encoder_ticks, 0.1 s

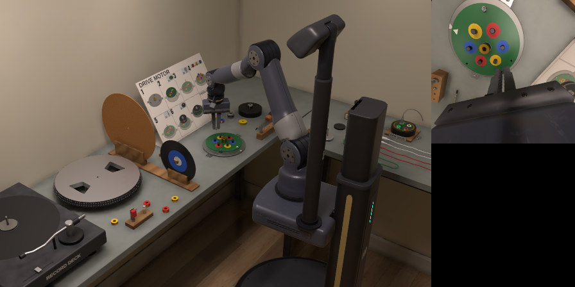R joints 19 39 79 0 61 30, 520 -162 70, 0 -1 -100, 76 65 -1, 8. Torso joints 428. Base. Camera -624 1637 1261, 46 -72 -51, -84 -54 0
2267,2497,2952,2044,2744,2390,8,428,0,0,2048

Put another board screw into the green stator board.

2243,2519,2939,2043,2736,2376,0,428,0,0,2048
